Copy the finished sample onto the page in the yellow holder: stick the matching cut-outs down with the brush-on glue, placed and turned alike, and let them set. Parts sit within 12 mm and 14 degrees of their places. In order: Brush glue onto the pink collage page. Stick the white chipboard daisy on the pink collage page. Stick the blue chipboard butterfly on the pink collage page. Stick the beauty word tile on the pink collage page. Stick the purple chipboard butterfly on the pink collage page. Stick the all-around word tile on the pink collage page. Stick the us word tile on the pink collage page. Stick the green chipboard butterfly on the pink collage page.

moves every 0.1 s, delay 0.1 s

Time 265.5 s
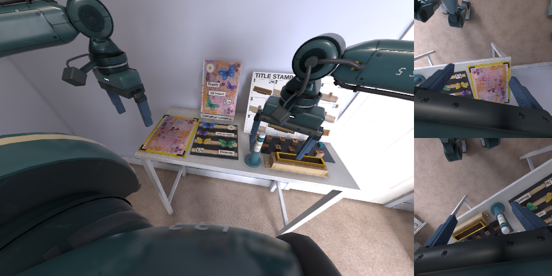C542 R543572313500600500414500552110e596516259 L445559331500600500415500553110e384516289

hold
B502499504
B507498513
B515496525
B523495538
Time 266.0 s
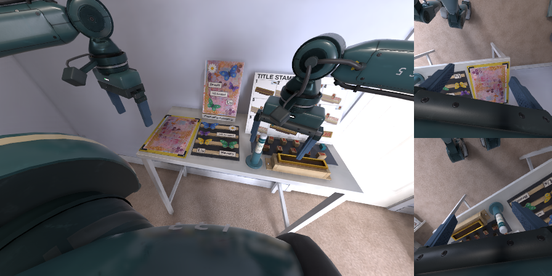C542 R543572313500600500414500552110e595516257 L445559331500600500415500553110e384516290

B530494550
B536493560
B540491567
B543491573
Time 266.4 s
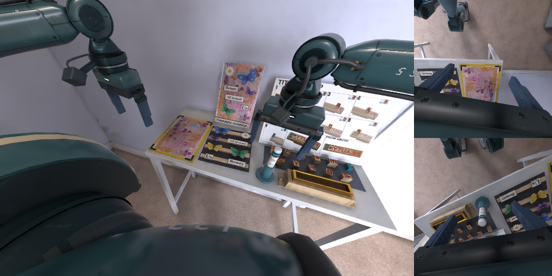C542 R543572313501600500414500552110e595516255 L445559331500600500415500553110e384516291

B545491576
B547491578
B545491576
B544491574
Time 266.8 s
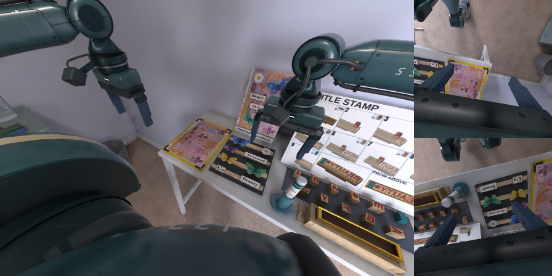C542 R543572313500600500414500552110e595516254 L445559331500600500415500553110e384516291

B540492568
B536493560
B529494550
B522495538
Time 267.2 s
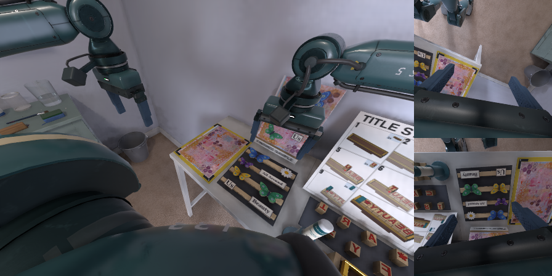C542 R543572313500600500414501552110e595516255 L445559331500600500415500553110e384516290

B515496526
B508498514
hold
hold
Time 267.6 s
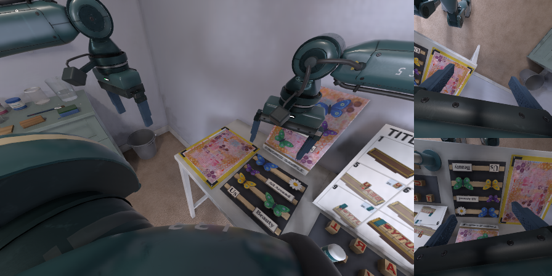C542 R543572313500600500414500552110e595516258 L445559331500600500415500553110e384516289

hold
hold
hold
hold
R501500499
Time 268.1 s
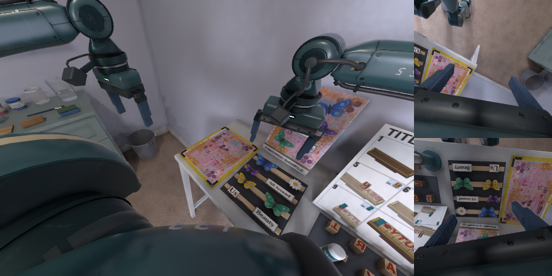C542 R543572313500600500414500552110e595516259 L445559331500600500415500553110e384516289

R505499497
R510498493
R520496486
R529494479
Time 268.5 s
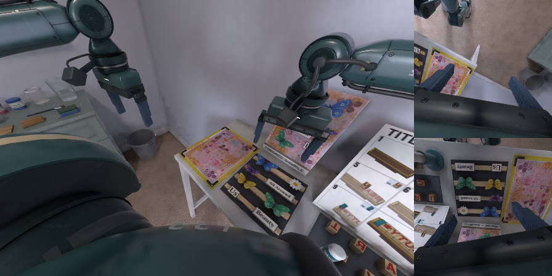C542 R546572310500600500414500552110e597516257 L445559331500600500415500553110e384516289

R536493475
R540492472
R542492471e527499460
R541492471
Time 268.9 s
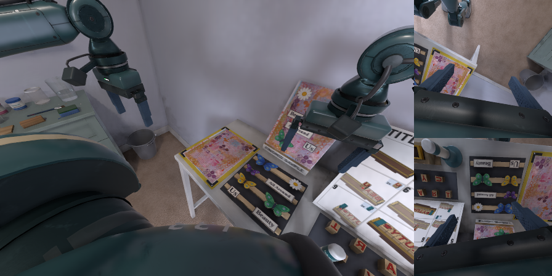C542 R562569300500600500414500552110e609516244 L445559331500600500415500553110e384516289

R541492471
R541492471
R542492471
R542492470e513506457
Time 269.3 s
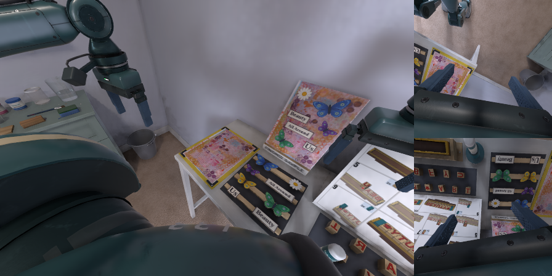C542 R580565287500600500414500552110e619518226 L445559331500600500415500553110e384516289

R541492471e510506458
R541492471e508508460
R538493474e505507464
R534494476e503508470
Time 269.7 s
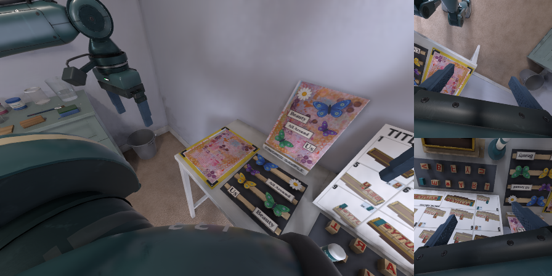C542 R597562275500600500414500552110e624521208 L445559331500600500415500553110e384516289

R524495483e502508479
R515497490e501505488
R507499496e500501495
hold
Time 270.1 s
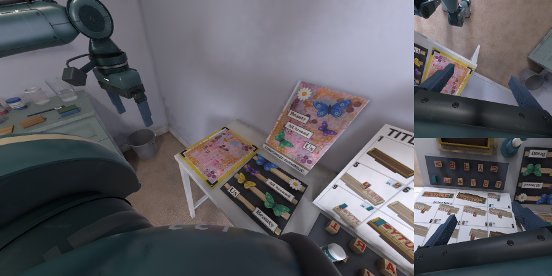C542 R606560269500600500414500552110e625524198 L445559331500600500415500553110e384516289

hold
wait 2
L502503501500501499500
L507507502500502496500
L512512503500504493500e498514506
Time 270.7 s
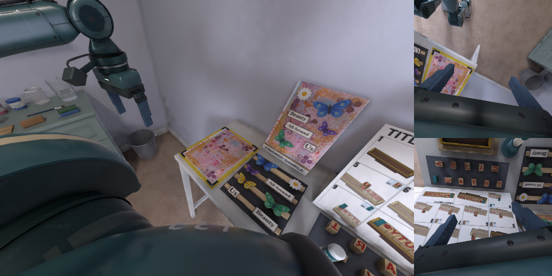C542 R607560269501600500414501552110e625524198 L445560331500600500415500553110e384516289

L518516504500506491500e498520510
L524520504500509489500e499524513
L532522503500511487500e500527516
L540523502500513485500e503530520
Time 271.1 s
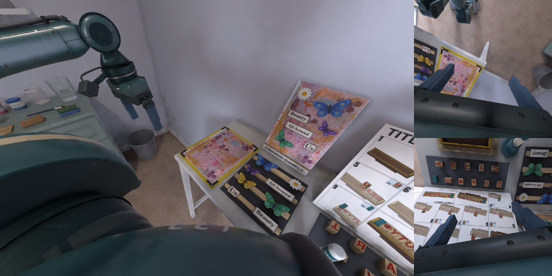C542 R607560269501600500414501552110e625524198 L452566333513599499421511560110e383524293

L548522499501515483500e507532523
L555520495502517482500e512531526
L562518490503519482500e517531529
Re500500500 L566515484504521482500e522527531
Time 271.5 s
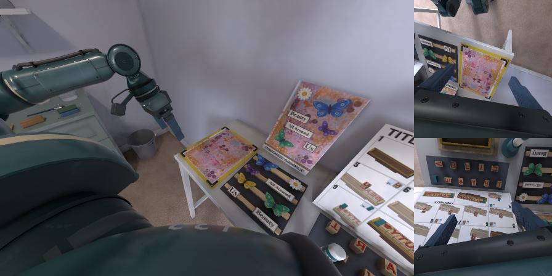C542 R607560269501600500414501552110e625524198 L472576333535593495440526576110e386537303

L568510477505523482500e527521533
L568505470507524482500e533516533
L565503462507525483500e535513532
L560502456507526485500e539506532
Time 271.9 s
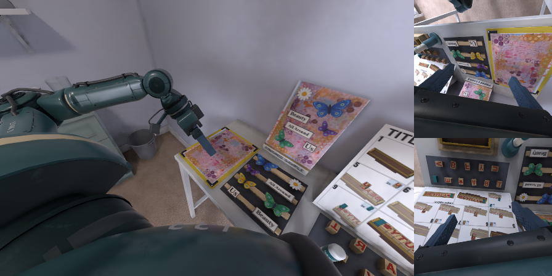C542 R607560269501600500414501552110e625524198 L501581324555583486476531592110e398548318

L552501453508525486500e541501528
L544500452508524487500e539493525
L535501452508523489500e540491521
L527503455508522491500e538488518
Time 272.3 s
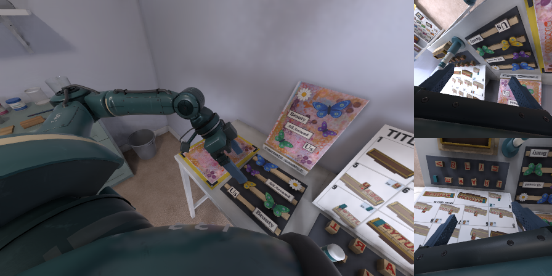C542 R607560269501600500414501552110e625524198 L524582305563573473517521596110e415548330

L519505459507520492500e535485513
L512507464506517494500e529485511
L507505470506514496500e526486507
L504506477505512497500e521488505
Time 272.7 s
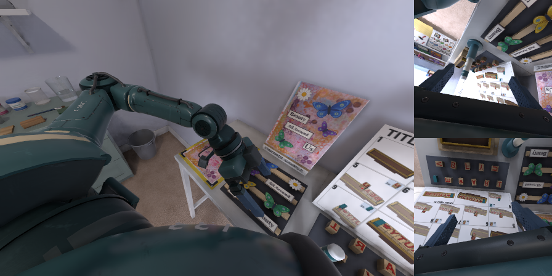C542 R607560269501600500414501552110e625524198 L534584287561569462547507588110e431543337

L502505483503509497500e516489502
L500503489502505498500e509493501
L500502495e506498500
L500500499500501500500
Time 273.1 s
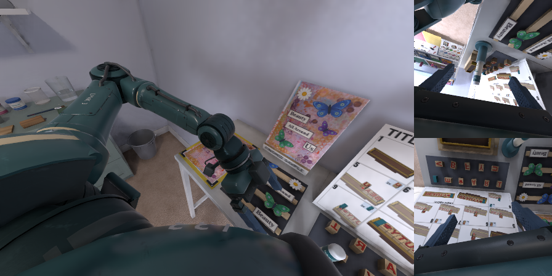C542 R607560269501600500414501552110e625524198 L535586279558570458558500581110e437538338

hold
hold
hold
L504502497500500500460
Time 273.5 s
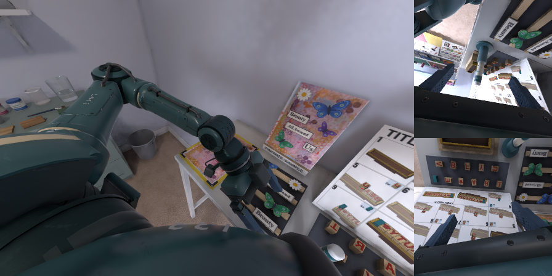C542 R607561269501600500414501552110e625524198 L535587279558570457559500581110e438539338

L508505494500500500460
L515509488500500500460
L521513484500500500460
L525515482500500500464
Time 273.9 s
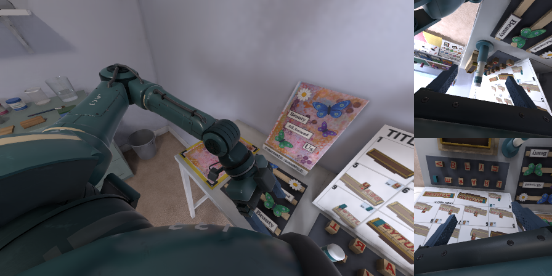C542 R607561269501600500414501552110e625524198 L538589276558569458559500581092e444540339

L526515481e541508500
Re500502500 L526515481e540510497
L525514481
L523511482
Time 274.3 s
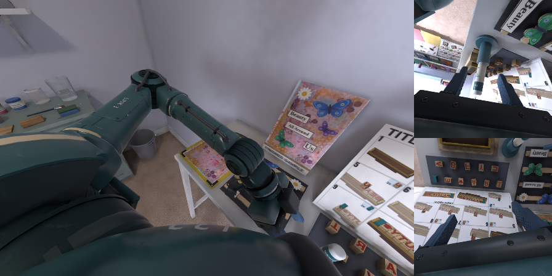C542 R607560269501600500414501552110e625524198 L550595268558570458559500581056e461543339

L521509485
L520507486
L519505486
L515504489
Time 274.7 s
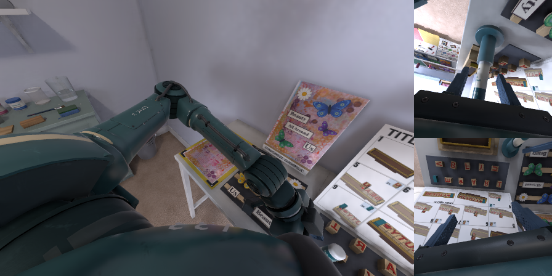C542 R607560269501600500414501552110e625524198 L559599261558570458559500581056e474549336

L511503492
L506501496
hold
hold
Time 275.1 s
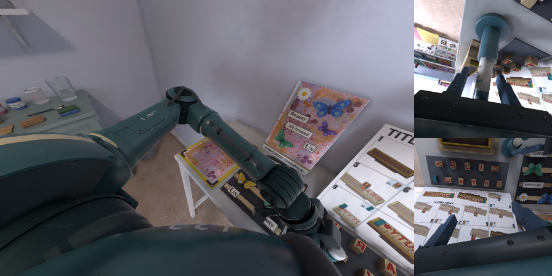C542 R607560269501600500414501552110e625524198 L564600258558570458559500581056e480551334

L499500500500500500461
hold
L500500500
hold
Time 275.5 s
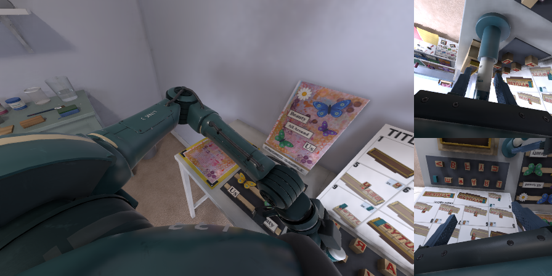C542 R607560269501600500414501552110e625524198 L564600258558570458559500581041e480551334

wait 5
L500500500500500500490
hold
hold
hold
hold
L500494501
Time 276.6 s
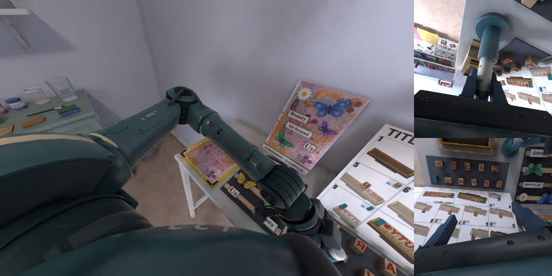C542 R607560269501600500414501552110e625524198 L564600258558570458559500581023e480551334

L500486501
L500475500
L500467500
Re500500500 L500465503501500501500e499471501
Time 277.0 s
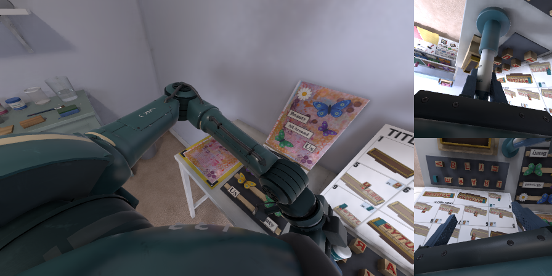C542 R607560269501600500414501552110e625524198 L564594258558569458559500581023e480547334

L498467508e495473501
L493479523e479485506
L488493539e463499511
L486502549499499499500e455506511
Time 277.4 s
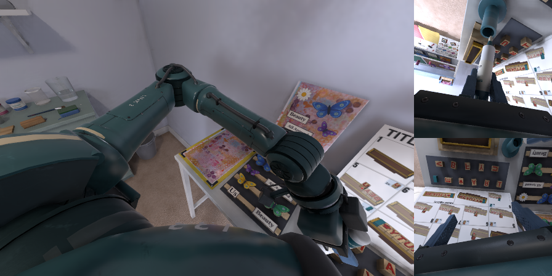C542 R607560269501600500414501552110e625524198 L563582263557571459559500581023e475538336

L485505552
L485508552500498500500
L485508553
L484508553501498500500
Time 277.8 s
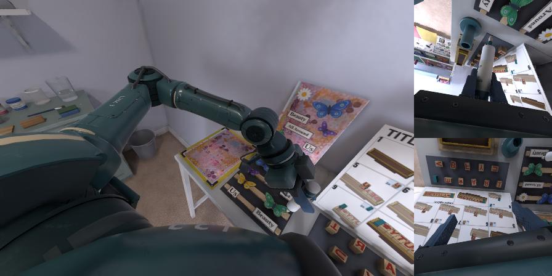C542 R607561269501600500414501552110e625524198 L556583284559569459558500582023e456541339

L484508553501498500500
L485508553500498500500
L485508553500497500500
L485508552
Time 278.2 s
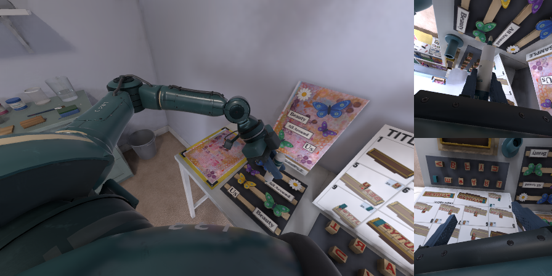C542 R607560269500600500414501552110e625524198 L549587307560570460555500583023e442547339

L485509553501498501500e484503497
L485509553501498501500
L484508553501497500500
L484508553
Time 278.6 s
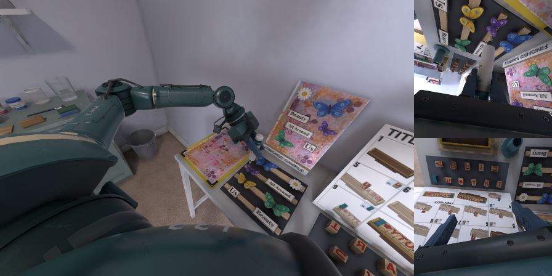C542 R607560269500600500414501552110e625524198 L542590329561570462553500585023e435549337

L484508553500498500500
L485508552500498501500e505501501
L485508553501497501500
L485508553
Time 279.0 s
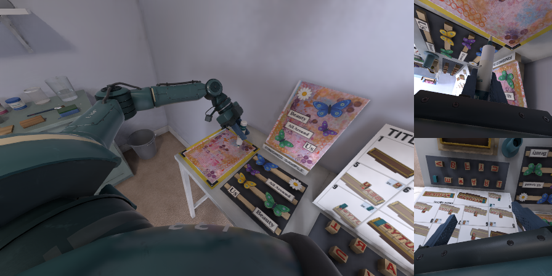C542 R607560269501600500414501552110e625524198 L535593352562570464550501586023e434551337

L484508552500498500500
L485508550500498500500
L487507545501497500500
L491505533
